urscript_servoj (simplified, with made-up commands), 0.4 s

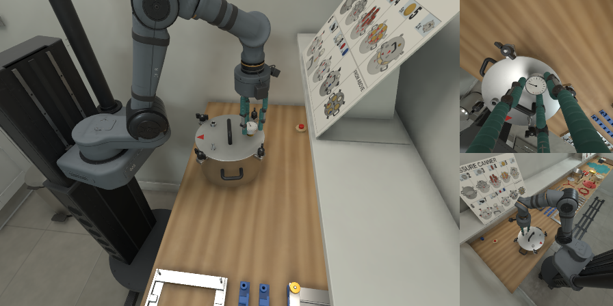R joints -18 -19 11 111 -19 69 99, 453 232 180, 0 0 -100, 99 16 0, 48. Torso joints 714. Base. Camera 626 -389 712, -26 65 -72, 94 34 -4
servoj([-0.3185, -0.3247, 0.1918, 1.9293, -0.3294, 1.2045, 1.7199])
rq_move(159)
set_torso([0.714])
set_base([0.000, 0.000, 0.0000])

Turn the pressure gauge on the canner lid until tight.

servoj([-0.3804, -0.2289, 0.1866, 1.9392, -0.3243, 1.1975, 2.3811])
rq_move(173)
set_base([0.000, 0.000, -0.0002])
